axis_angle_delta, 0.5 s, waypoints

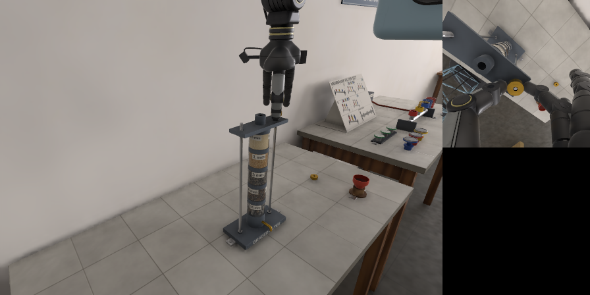R 607 -125 373, 0 0 -100, 74 -67 0, 27, tips 0 -28 175, 30 100 175, 0 22 179, -30 96 176. Base. Camera 107 344 568, 79 -46 -42, -51 -86 -2

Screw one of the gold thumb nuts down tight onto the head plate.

position: -0.2 0.1 0.6; rotation: 0.01 0.00 1.00 39.9; gripper: 4.0; thumb: 0.0 -0.5 0.0; index: 0.0 1.6 -1.1; middle: 0.0 0.8 -0.1; ring: 0.0 1.7 -0.9
base: 0.0 0.0 0.0
